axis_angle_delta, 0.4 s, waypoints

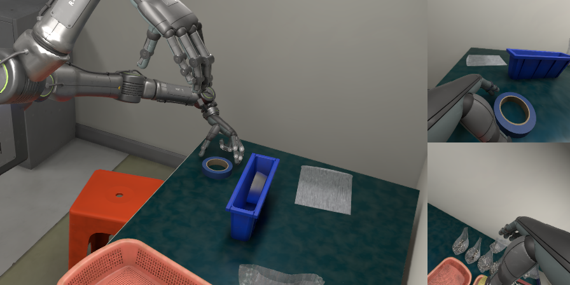R 707 21 735, 0 0 -100, 100 0 0, 114, tips 18 -13 147, 25 124 148, 5 125 149, -15 125 145, -33 123 122. L 436 820 32, 17 -62 -76, -96 -27 0, 114, tips 18 13 146, 28 -124 148, 7 -124 149, -12 -48 78, -25 -47 71. Camera 1217 -812 1170, -38 77 -51, 87 49 8

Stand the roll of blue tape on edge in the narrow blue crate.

right position: -0.1 -0.1 0.1; rotation: 0.71 -0.70 0.10 0.1
left position: 0.7 -2.5 -1.0; rotation: 0.98 0.11 0.18 0.1; gripper: 11.4; middle: 0.0 0.0 0.0; ring: 0.0 0.0 0.0; little: 0.0 0.0 0.0
